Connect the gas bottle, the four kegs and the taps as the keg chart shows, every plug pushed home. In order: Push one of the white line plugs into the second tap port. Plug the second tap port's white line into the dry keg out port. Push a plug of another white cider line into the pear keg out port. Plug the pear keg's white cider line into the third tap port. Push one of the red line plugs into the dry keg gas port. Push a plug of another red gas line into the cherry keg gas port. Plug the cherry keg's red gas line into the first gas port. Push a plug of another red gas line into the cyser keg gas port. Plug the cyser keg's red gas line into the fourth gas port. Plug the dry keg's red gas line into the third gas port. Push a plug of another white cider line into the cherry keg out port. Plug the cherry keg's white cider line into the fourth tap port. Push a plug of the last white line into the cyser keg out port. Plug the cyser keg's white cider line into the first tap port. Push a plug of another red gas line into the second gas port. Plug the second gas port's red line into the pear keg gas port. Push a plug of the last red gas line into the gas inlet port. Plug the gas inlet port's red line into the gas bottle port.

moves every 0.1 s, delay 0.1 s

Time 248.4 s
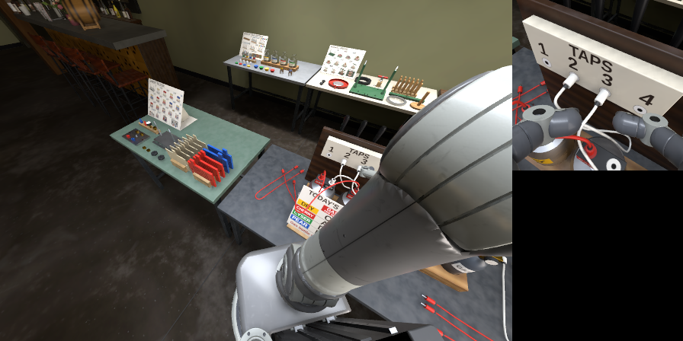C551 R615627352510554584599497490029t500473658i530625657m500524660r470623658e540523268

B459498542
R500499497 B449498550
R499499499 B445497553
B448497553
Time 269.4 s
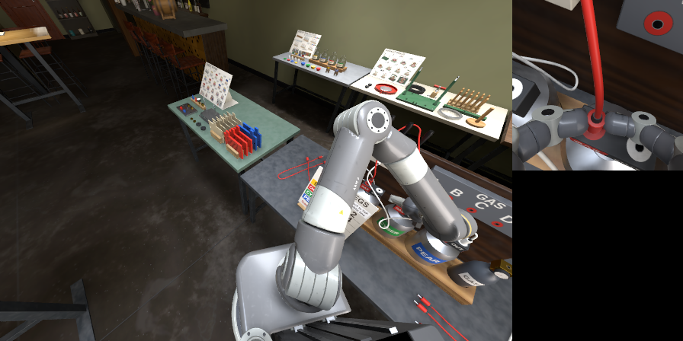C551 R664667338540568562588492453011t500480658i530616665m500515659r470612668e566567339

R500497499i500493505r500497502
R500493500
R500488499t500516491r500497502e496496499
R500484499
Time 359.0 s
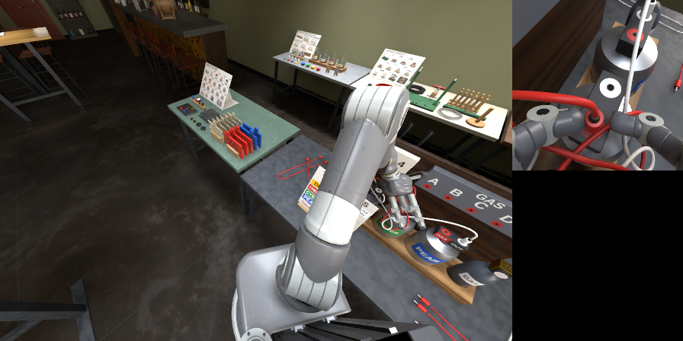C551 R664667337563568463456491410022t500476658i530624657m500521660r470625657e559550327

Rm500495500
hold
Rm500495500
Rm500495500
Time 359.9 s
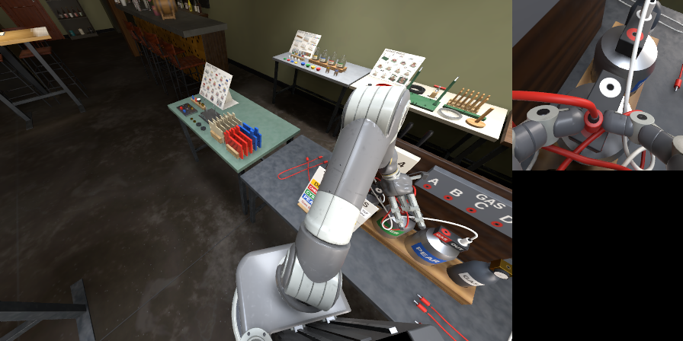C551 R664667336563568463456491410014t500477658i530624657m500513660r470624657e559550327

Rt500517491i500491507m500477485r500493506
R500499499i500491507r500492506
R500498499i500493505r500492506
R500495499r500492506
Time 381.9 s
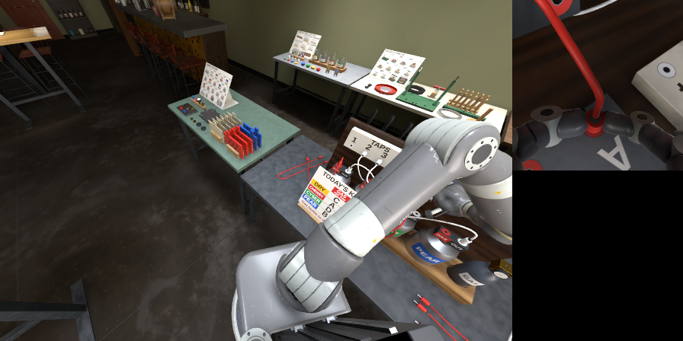C551 R680654348515557581447436555011t500479658i530608670m500513660r470595676e591558310

R507499506
hold
R503499503
R501499501
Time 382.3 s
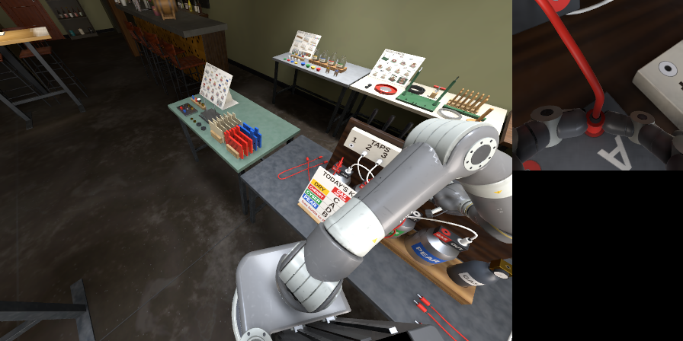C551 R681654349515557581447436555011t500479657i530608670m500513660r470595676e592558310

R500499500
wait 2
R500499500t500508496m500487493
R499499499500501500500t500500499m500499500
R498500498t500498500m500501500
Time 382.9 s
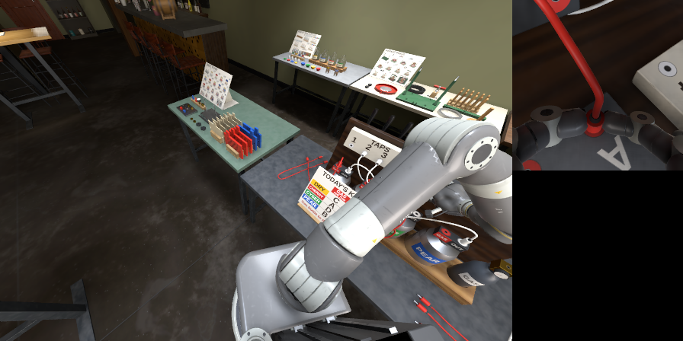C551 R680654348515557581447436555012t500479658i530608670m500514660r470595676e591558309

Rt500497500m500502500
R498500498t500497499m500503499
R498499498t500500499m500499499
R499497497t500493500i500505496m500510499r500510495
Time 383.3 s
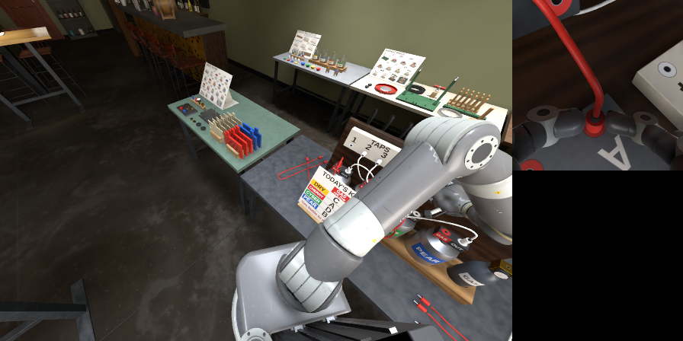C551 R679654347516557580447436556018t500476657i530608670m500517660r470595676e590557309

R501494495t500496500i500508494m500509500r500519489
R500491491i500513490r500520488
R498489486i500511491r500515490
R497486480i500508493r500510493
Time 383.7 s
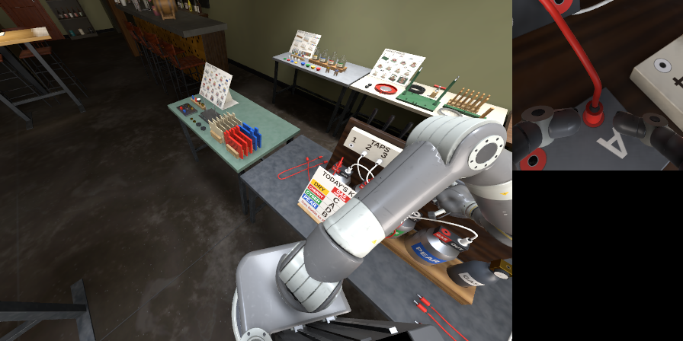C551 R679651344516557580447436556030t500472657i530619662m500525660r470615664e589554307

R496482475i500505496r500508495
R494477467r500506495
R493471464r500504497e491484483
R496466478r500503498e488485488
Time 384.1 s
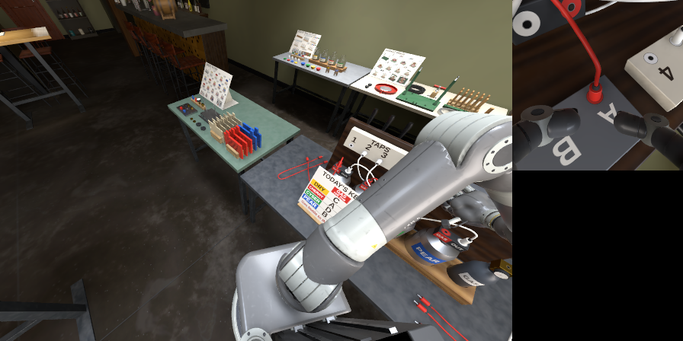C551 R677642332516557580447436556031t500472657i530624657m500526660r470622659e587550302

R499464497
R500470503
R499479498
R500488497
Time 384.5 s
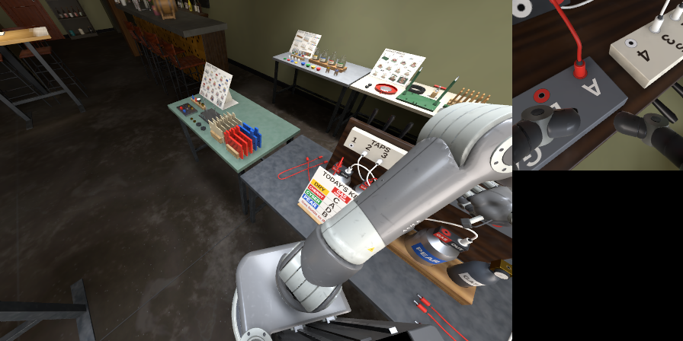C551 R676629329516557580448436556031t500472657i530624657m500526660r470623658e581544297

Rr500502498
R500500501
hold
B500500499
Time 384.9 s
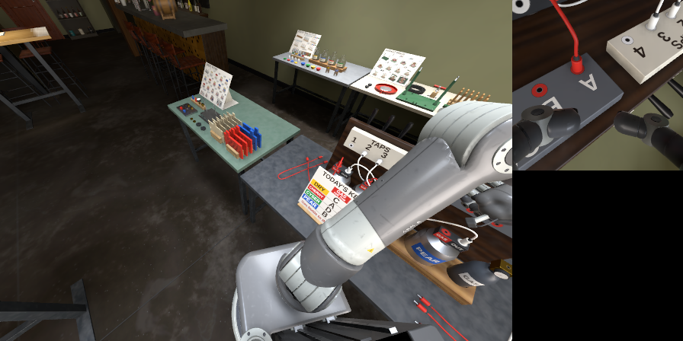C551 R676627328515557580447436556031t500472657i530624657m500526660r470623659e580543296

B497500490
B491500473
R501500497 B485501456
B482501446
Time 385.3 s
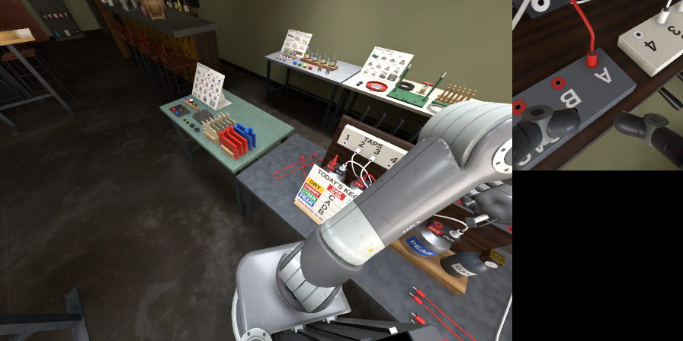C551 R676627328516558580447436556031t500472657i530624657m500526660r470623659e580543296

R501499498 B481501444
B482501447
R499500500 B485501456
B491500471
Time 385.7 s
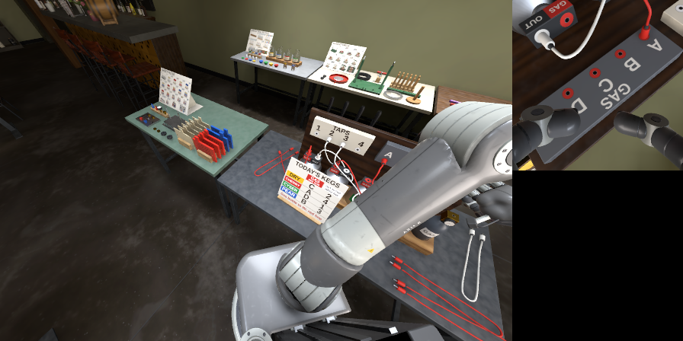C551 R676627328515557581447436556031t500472657i530624657m500526660r470623659e580543297

R499500502 B498500488
R499500504 B510500497
B526500498
B540500495
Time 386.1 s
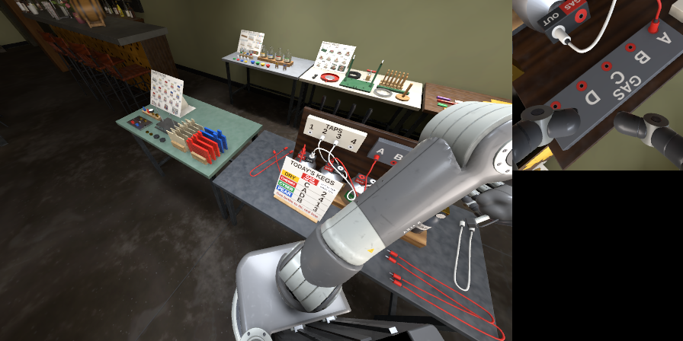C551 R676626329515557581447435555031t500472657i530624657m500526660r470623659e581543296

B548499495
B548499496
R500500499 B540499498
B527500500
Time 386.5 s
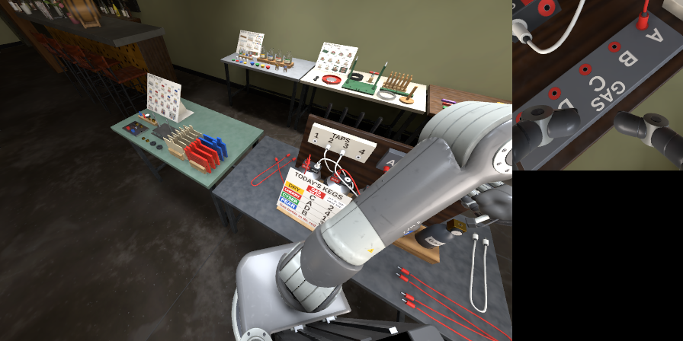C551 R676627328515557580447436556031t500472657i530624657m500526660r470623659e581543294

B512500501
hold
hold
hold
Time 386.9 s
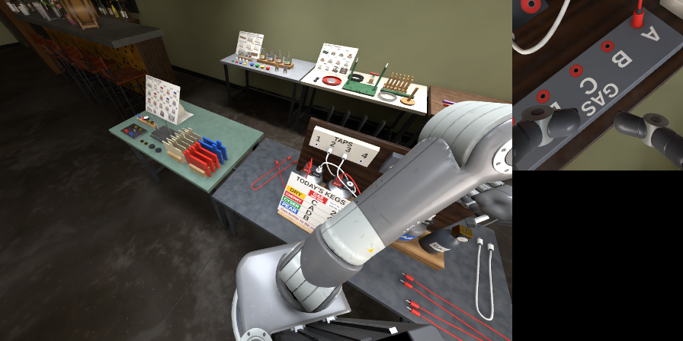C551 R676627328516557580448436556031t500472657i530624657m500526660r470623659e580543297

hold
hold
hold
hold
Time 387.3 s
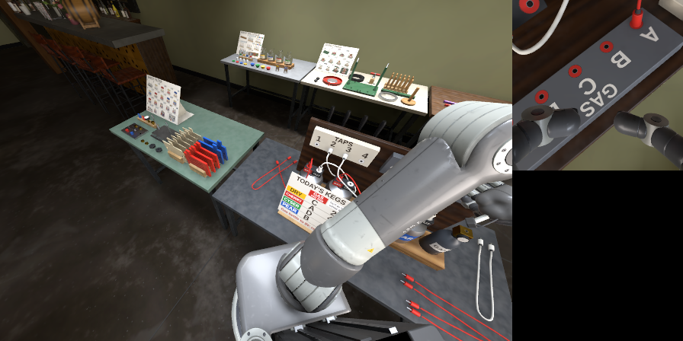C551 R676627328515557580447436556031t500472657i530624657m500526660r470623659e580543297

R498500502
R490502508
R480503516
R467505527499500499500
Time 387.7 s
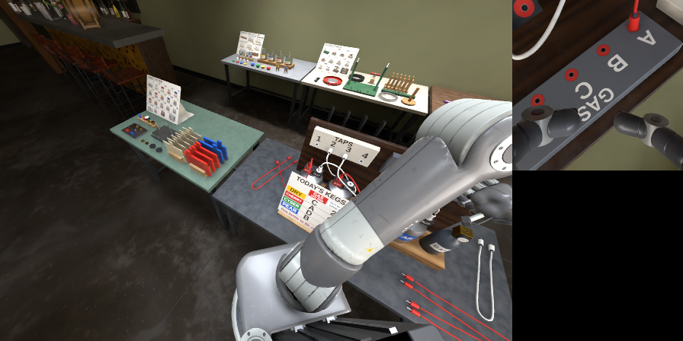C551 R672628332515557581447436556031t500472657i530624657m500526660r470623659e577541298

R457508533498500499500
R452510535497501499500
R451509535497502499500
R450509535496503498500
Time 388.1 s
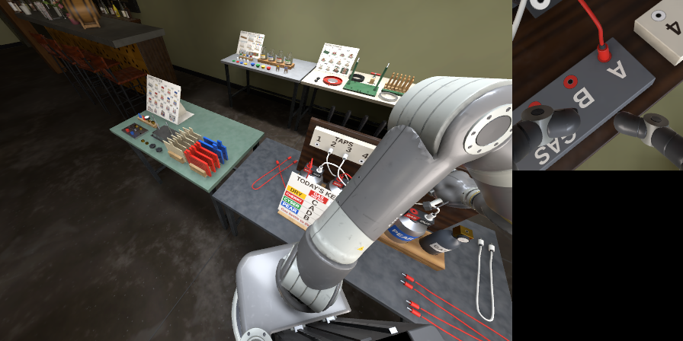C551 R655631345517559579447438558031t500472657i530624657m500526660r470623659e564535299

R450508534495503498500
R449508533495502499500
R449507534495502499500
R450506534495503498500
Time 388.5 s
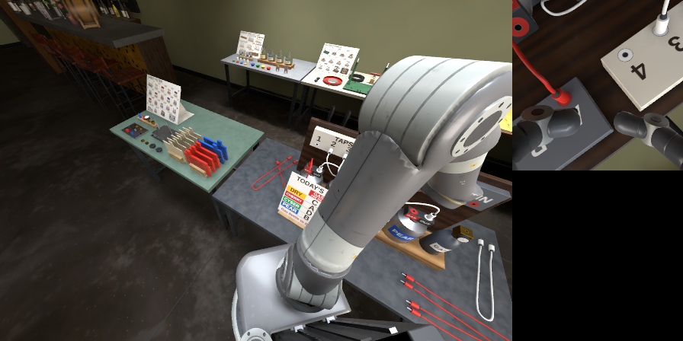C551 R633635361522564574448443564031t500472657i530624657m500526660r470623659e546528292

R450506534495503498500
R449505533495503498500
R449504533495503498500
R449503534495503498500
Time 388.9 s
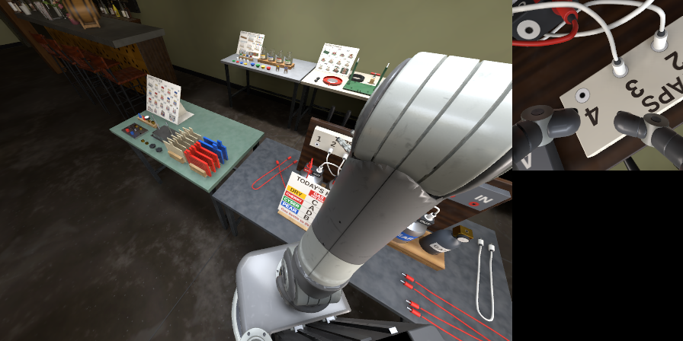C551 R608638378528569567450451571031t500472657i530624657m500526660r470623659e536524279

R449503534495503498500
R450504534495503498500
R452504534495503498500
R455504534495503498500
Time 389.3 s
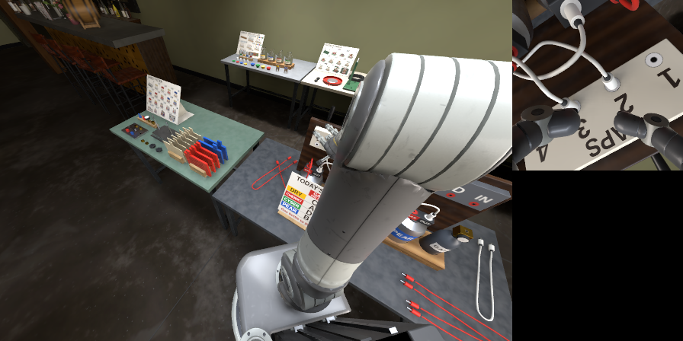C551 R588639391532573561452457577031t500472657i530624657m500526660r470623659e533524281

R457506532495503498500
R459507531495502498500
R460508532495502498500
R461512534494503498500e484513536
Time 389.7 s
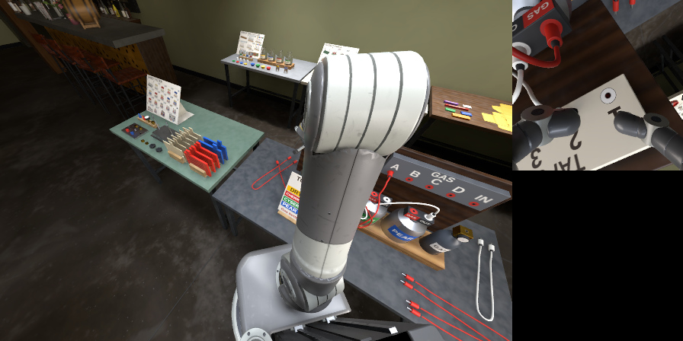C551 R568643407538577552455467583031t500472657i530624657m500526660r470623659e524528296

R460517537494504498500e482518541
R463523540494504498500
R465528541494503497500
R472534540494503497500
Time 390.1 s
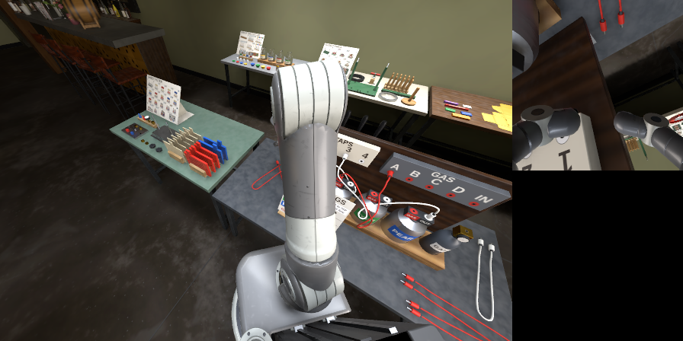C551 R553651422543580542459475588031t500472657i530624657m500526660r470623659e517535311

R478540539494503498500
R486545538494503498500
R492548536495502498500
R496551533496502498500
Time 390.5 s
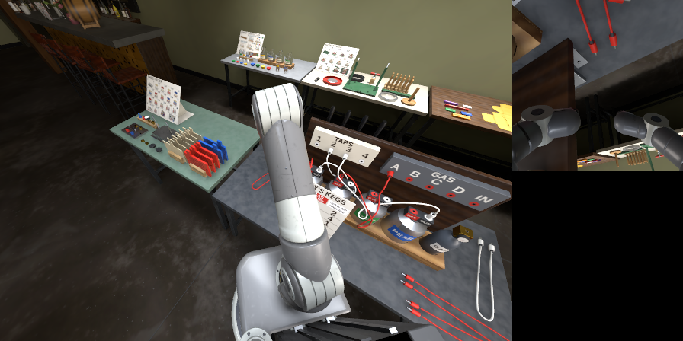C551 R545669438548582531463487592031t500472657i530624657m500526660r470623659e510553333

R501552530496502498500
R505553528496502499500
R509553527497502499500
R512550523499501499500
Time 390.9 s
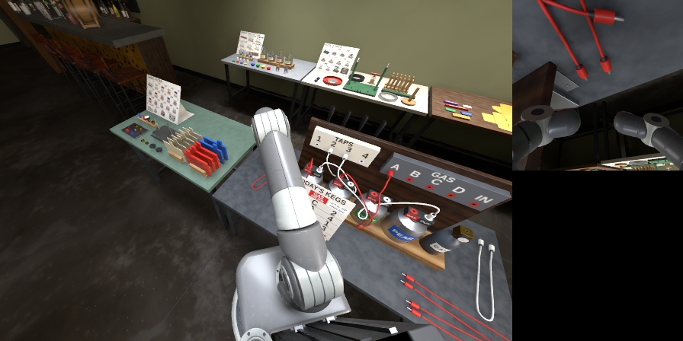C551 R545693451551583522467495594031t500472657i530624657m500526660r470623659e509579351

R513546518500500499500
R512535512
R510523508501499500500
R506510504
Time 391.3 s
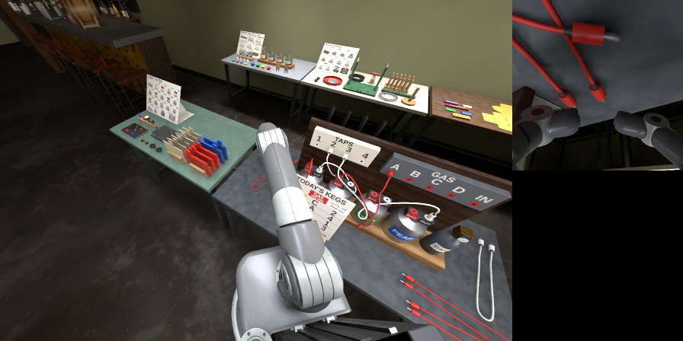C551 R550712458552583520469497595031t500472657i530624657m500526660r470623659e513601359

hold
hold
hold
hold
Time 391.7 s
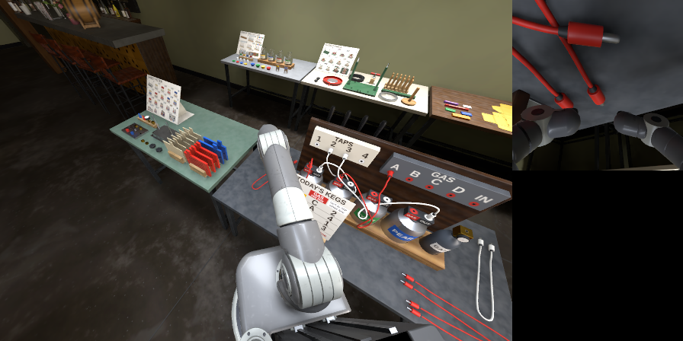C551 R551713458552583521468496595031t500472657i530624657m500526660r470623659e514604360

R500500501
R503503502499501502500t500499500m500502500
R509509503497504506500
R514514504495506509500
R514515505495506510500
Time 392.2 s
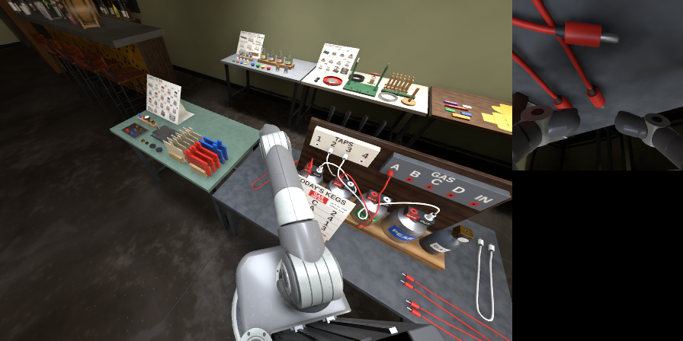C551 R553715459549585518471497596032t500471657i530624657m500527660r470623659e518607361

R513515505496505509500
R513514505497503506500
R511514504499502503500
R507513502
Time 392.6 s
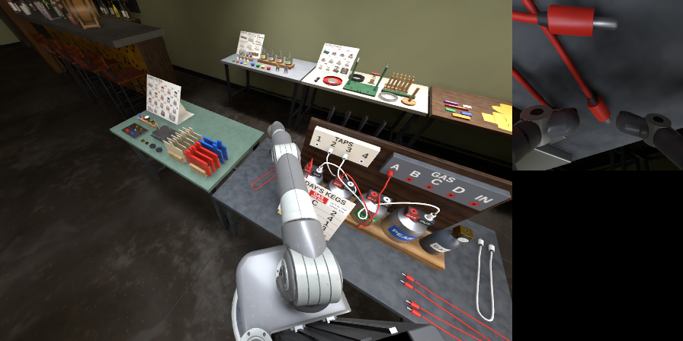C551 R559722461539592508478501598033t500471657i530624657m500527660r470623659e529626363

R503511501
R501508501i500501499
R500507499
R500506498499500500500
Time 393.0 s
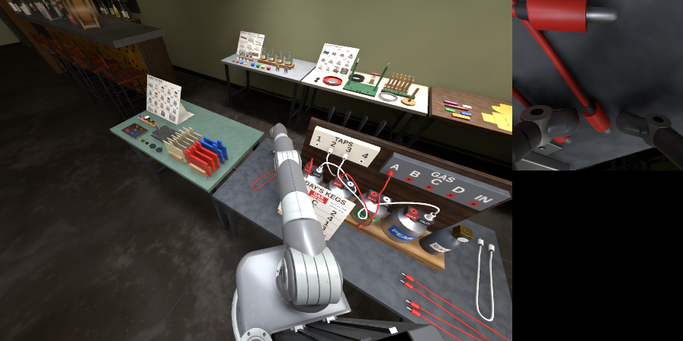C551 R560726462538592510479499598034t500471657i530626655m500527660r470623659e530629363

Rt500504501i500498502m500496500r500502498
Rt500505501m500495500
R500504497m500495500
Rt500504500m500495500
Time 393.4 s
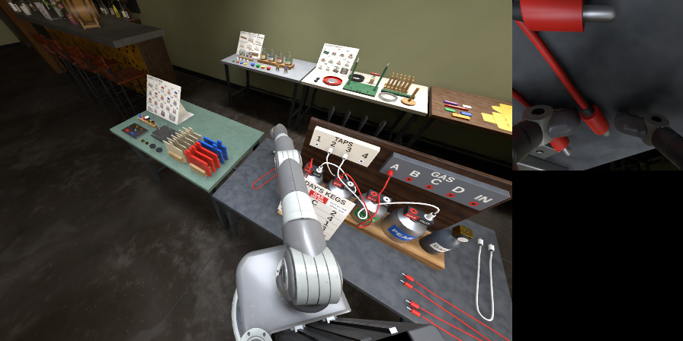C551 R560726462537592510479498598029t500473658i530627655m500525660r470622659e531629363

Rm500495500
Rt500503500m500495500
Rt500503500m500495500
Rt500501500m500498500
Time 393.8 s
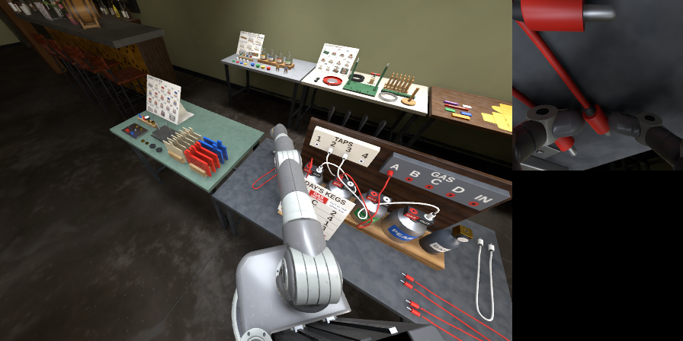C551 R560726462537592510479498598021t500476658i530627655m500519660r470622660e531629363

Rt500505498i500496504m500491496r500501499
Rt500510495i500492507m500483491r500498502
Rt500515492i500491508m500477485r500494505
Rt500515493i500491508m500479487r500492506
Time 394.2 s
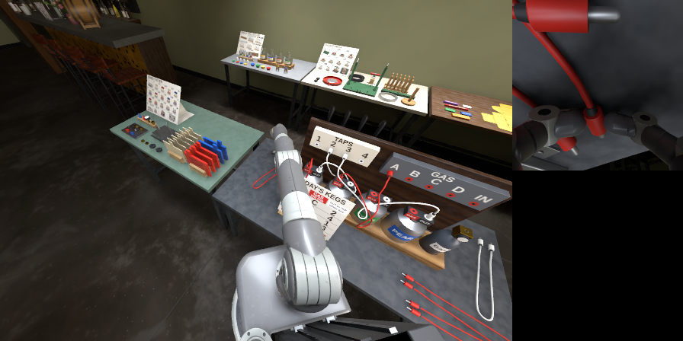C551 R560726463537592511479498598012t500479657i530626656m500514659r470620661e531628363

R501505496i500493506m500479487r500491506
Ri500492507r500494504
Rt500513494i500492507m500478487r500498501
R501506495m500477486
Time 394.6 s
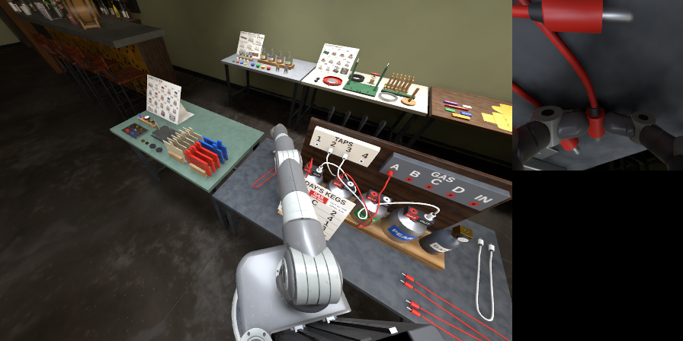C551 R560726463537592511478497598011t500481656i530625657m500514659r470607671e531628363

Rt500514493i500491507r500503498
Ri500490508
R501505494
R501502493i500492506
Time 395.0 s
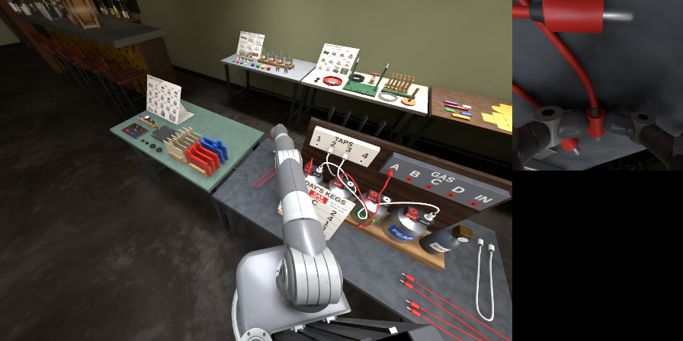C551 R560726464537592512478496597010t500481657i530623658m500514660r470604673e531628363

R501497493
R501491494
R501485495i500492506m500476485
R501479497t500512494i500492506m500478487r500503498
